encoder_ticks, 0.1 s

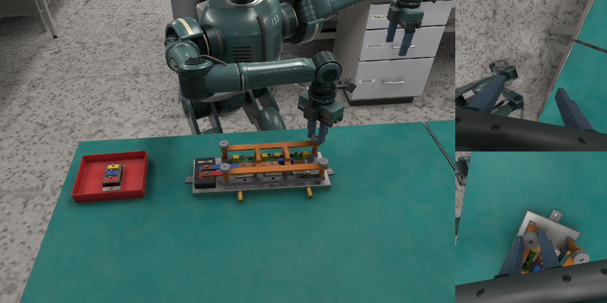R joints 105 18 -95 86 -76 91 -33, 476 -39 95, 0 0 -100, 99 17 0, 24. L joints 131 70 -100 109 114 -111 110, 362 339 207, 0 -3 -100, 92 -38 1, 80. Torso joints 242. Base. Camera 1084 -616 780, -66 34 -67, 49 87 -4
3240,2257,971,3025,1183,3082,1676,24,3538,2850,907,3287,3349,784,3295,80,242,0,0,2048

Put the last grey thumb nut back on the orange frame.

3255,2255,950,3024,1197,3068,2029,18,3537,2849,907,3287,3348,784,3295,80,242,0,0,2048
